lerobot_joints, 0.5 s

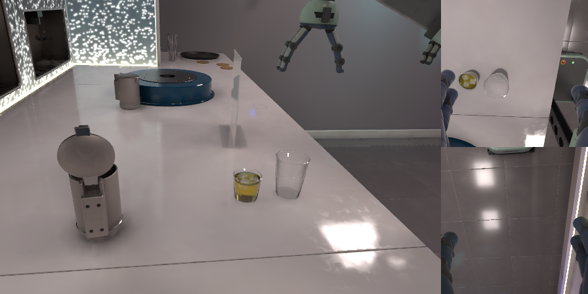R joints -20 114 182 0 -114 -70, 568 16 305, 0 0 -100, 0 100 0, 126, tips 0 -75 146, 12 74 147, -12 74 147. L joints 44 115 144 -1 -115 45, 416 529 301, 0 1 -100, -2 -100 -1, 126, tips 0 75 145, 12 -74 147, -12 -74 147. Torso joints 715. Camera -341 867 427, 90 -15 -40, -14 -99 5
{"right_j1.pos": -19.7, "right_j2.pos": 114.0, "right_j3.pos": 182.4, "right_j4.pos": 0.0, "right_j5.pos": -114.0, "right_j6.pos": -70.3, "right_grip.pos": 100, "right_thumb_x.pos": 0.0, "right_thumb_y.pos": -74.9, "right_thumb_z.pos": 145.6, "right_index_x.pos": 11.5, "right_index_y.pos": 73.6, "right_index_z.pos": 146.8, "right_middle_x.pos": -11.5, "right_middle_y.pos": 73.6, "right_middle_z.pos": 146.8, "left_j1.pos": 44.1, "left_j2.pos": 115.3, "left_j3.pos": 144.5, "left_j4.pos": -0.7, "left_j5.pos": -114.9, "left_j6.pos": 44.5, "left_grip.pos": 100, "left_thumb_x.pos": 0.0, "left_thumb_y.pos": 75.2, "left_thumb_z.pos": 145.4, "left_index_x.pos": 11.5, "left_index_y.pos": -74.1, "left_index_z.pos": 146.5, "left_middle_x.pos": -11.5, "left_middle_y.pos": -74.1, "left_middle_z.pos": 146.5, "t1.pos": 715.0}

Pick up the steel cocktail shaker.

{"right_j1.pos": -19.7, "right_j2.pos": 113.9, "right_j3.pos": 181.4, "right_j4.pos": 0.0, "right_j5.pos": -113.9, "right_j6.pos": -70.3, "right_grip.pos": 100, "right_thumb_x.pos": 0.0, "right_thumb_y.pos": -74.9, "right_thumb_z.pos": 145.6, "right_index_x.pos": 11.5, "right_index_y.pos": 73.6, "right_index_z.pos": 146.8, "right_middle_x.pos": -11.5, "right_middle_y.pos": 73.6, "right_middle_z.pos": 146.8, "left_j1.pos": 47.8, "left_j2.pos": 111.0, "left_j3.pos": 147.3, "left_j4.pos": -13.4, "left_j5.pos": -108.6, "left_j6.pos": 20.6, "left_grip.pos": 100, "left_thumb_x.pos": 0.0, "left_thumb_y.pos": 75.2, "left_thumb_z.pos": 145.4, "left_index_x.pos": 11.5, "left_index_y.pos": -74.1, "left_index_z.pos": 146.5, "left_middle_x.pos": -11.5, "left_middle_y.pos": -74.1, "left_middle_z.pos": 146.5, "t1.pos": 715.0}
